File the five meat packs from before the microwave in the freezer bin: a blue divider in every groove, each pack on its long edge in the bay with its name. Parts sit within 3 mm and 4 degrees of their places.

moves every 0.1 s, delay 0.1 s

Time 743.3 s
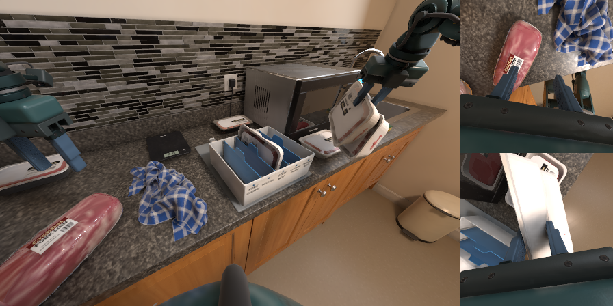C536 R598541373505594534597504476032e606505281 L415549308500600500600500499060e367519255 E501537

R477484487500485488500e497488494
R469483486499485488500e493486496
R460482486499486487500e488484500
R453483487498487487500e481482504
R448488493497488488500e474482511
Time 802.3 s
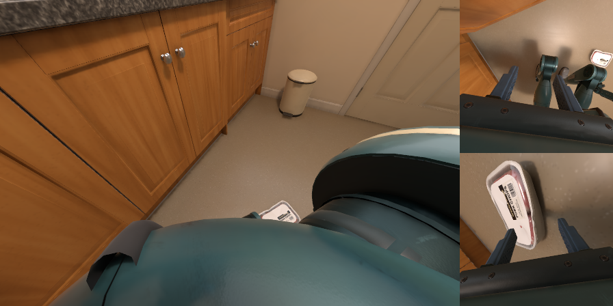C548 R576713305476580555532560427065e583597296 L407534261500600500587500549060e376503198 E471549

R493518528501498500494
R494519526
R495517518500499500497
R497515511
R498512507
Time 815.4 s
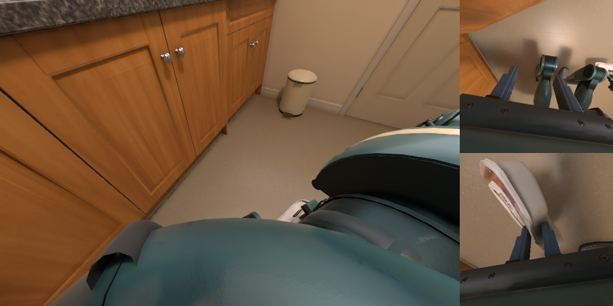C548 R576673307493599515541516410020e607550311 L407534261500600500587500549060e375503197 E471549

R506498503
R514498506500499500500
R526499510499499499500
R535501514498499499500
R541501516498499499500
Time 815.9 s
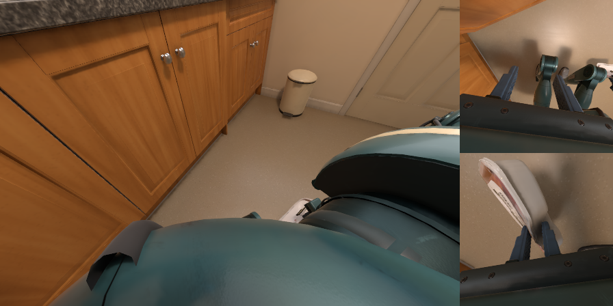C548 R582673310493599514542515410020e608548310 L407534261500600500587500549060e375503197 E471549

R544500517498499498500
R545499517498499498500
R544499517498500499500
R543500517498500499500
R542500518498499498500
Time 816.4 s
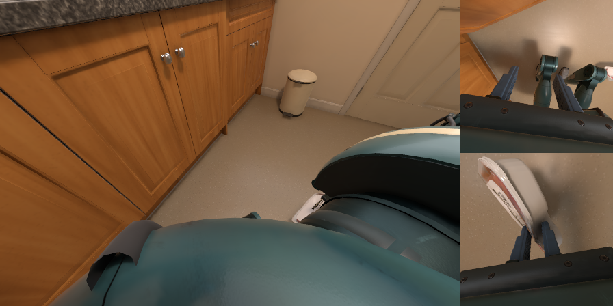C548 R604674319495599509543510410020e610545308 L407534261500600500587500549060e375503197 E471549

R535499519498497499500
R526496522499495499500
R508493526500491500500
R491490530501487501500
R477488533501484501500
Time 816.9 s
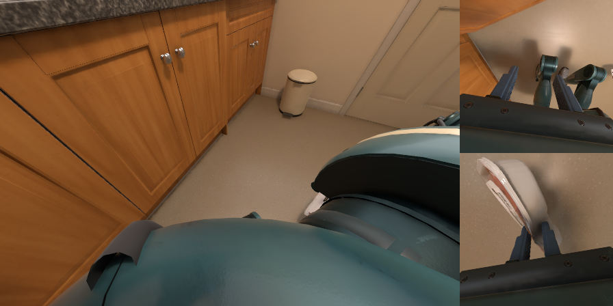C548 R619674330496600505551506414019e608547309 L407534261500600500587500549060e375503197 E471549

R468487536501483502500
R464486537502482502500
R464486536502481502500
R465486536502481502500
R464487537502482503500
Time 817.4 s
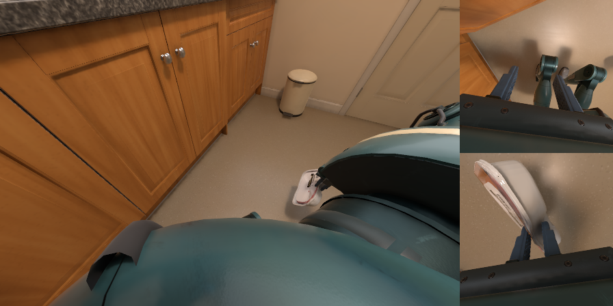C548 R601668350491599504577510437019e605546314 L407534261500600500587500549060e375503197 E471549

R464486536502482503500
R464486536502481503500
R464486536502482503500
R464486536502482503500
R463486537502481503500
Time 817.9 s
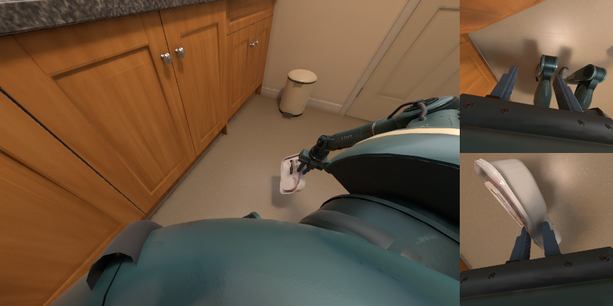C548 R584663367485599503592515463019e599548320 L407534261500600500587500549060e375503197 E471549

R464486536502482503500
R464485535502483503500
R467483532502484502500
R470476526502487502500
R474469518501492502500
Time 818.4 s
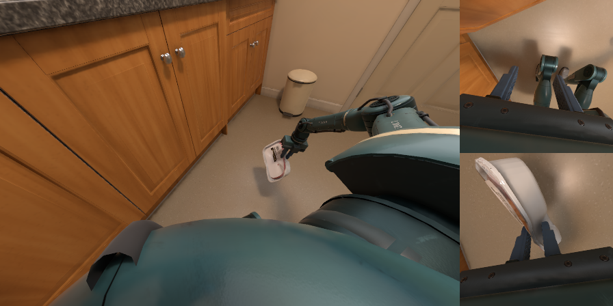C548 R565656385481598500598519495019e587553330 L407534261500600500587500549060e375503197 E471549

R480459510
R483453503500502501500
R486450499500505501500
R486448498500506501500
R487448498500505501500
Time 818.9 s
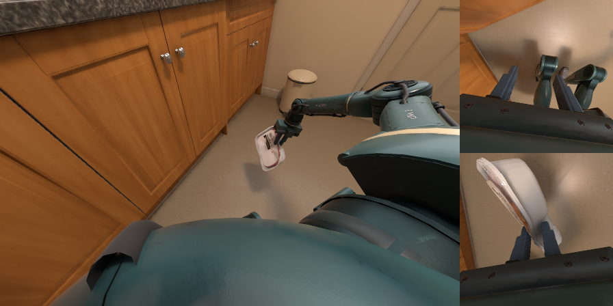C548 R554636390479598500598521499019e589543330 L407534261500600500587500549060e376503197 E471549

R487448498500505501500
R486448497500505501500
R486448497500505501500
R486448497500505501500
R486449497500505500500
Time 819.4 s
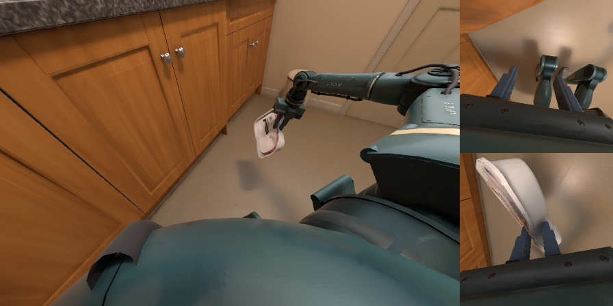C548 R546606388479598503597521489020e596535324 L407534261500600500587500549060e375503197 E471549

R486448497500505501500
R486448498500505501500
R486449498500505501500
R485449497500505500500e493485505
R486448497500505501500e493483504
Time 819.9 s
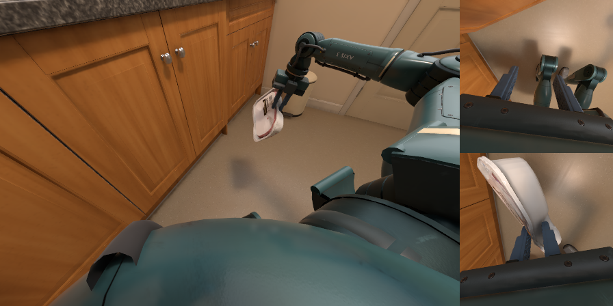C548 R540583387480598504596521481020e596531325 L407534261500600500587500549060e376503197 E471549

R486449497500505501500
R487449497500506501500
R486448497500505501500e487481507
R486449497500505501500e485478507
R487454497500505500500e485478505
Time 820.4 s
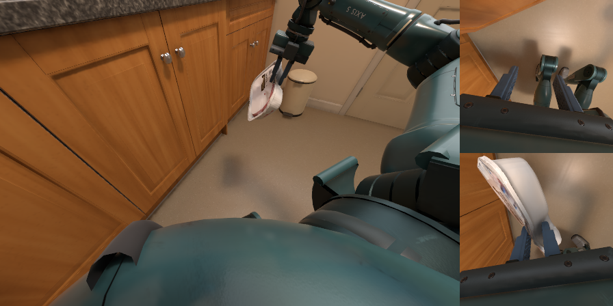C548 R533556386480598506593521471020e591522327 L407534261500600500587500549060e376503197 E471549

R491466498
R494477499501502501500
R497488500
hold
hold
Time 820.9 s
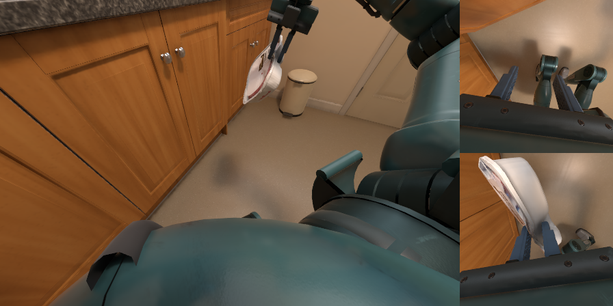C548 R528541385480598507592521466019e586514329 L407534261500600500587500549060e376503197 E471549

hold
hold
hold
hold
hold
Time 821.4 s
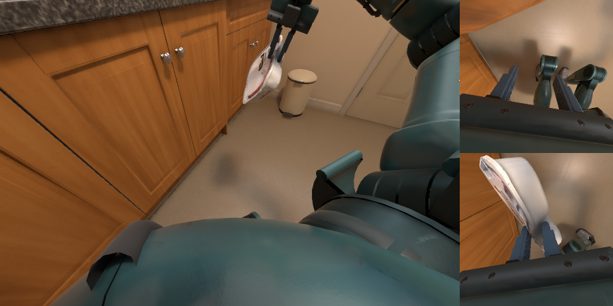C548 R528541385480598507592521466020e586515329 L407534261500600500587500549060e376503197 E471549

R500498500500500500500
hold
hold
hold
hold
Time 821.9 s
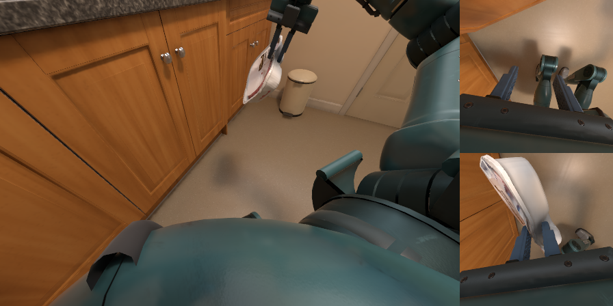C548 R528541385481598507592520466020e585514329 L407534261500600500587500549060e376503197 E471549

hold
hold
hold
hold
hold
R506499499501502501500
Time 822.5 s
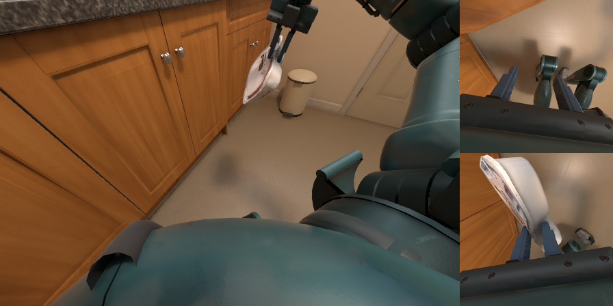C548 R528541385481598507592520466020e585514329 L407534261500600500587500549060e376503197 E471549

R513500499501505501500
R524500500500510500500
R533502500500515500500
R539503500500518500500
R542503500500518500500
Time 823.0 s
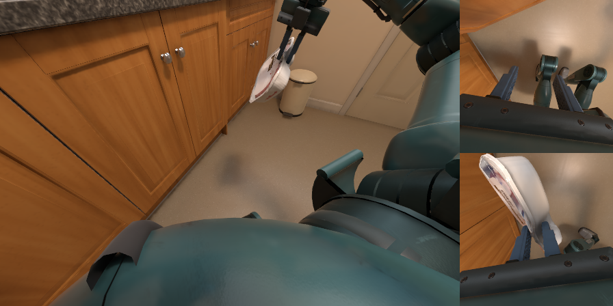C548 R538542385482598509586521454020e591517326 L407534261500600500587500549060e376503197 E471549

R542503499500518500500
R542504499501518500500
R541503499501518500500
R537502499500517500500
R528501500500512500500
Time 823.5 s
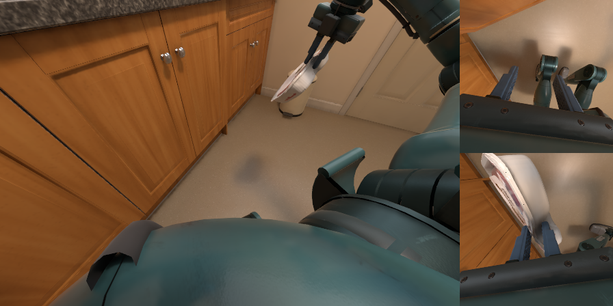C548 R560545385486598515566521428020e601524319 L407534261500600500587500549060e376503197 E471549

R518500500501508500500
R508499500
R502498499
hold
hold
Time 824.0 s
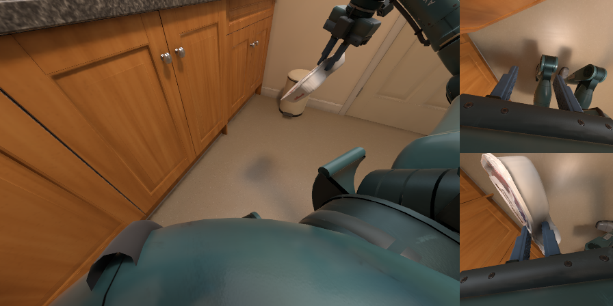C548 R568546385488598517556521420020e604527316 L407534261500600500587500549060e376503197 E471549

hold
hold
hold
hold
hold
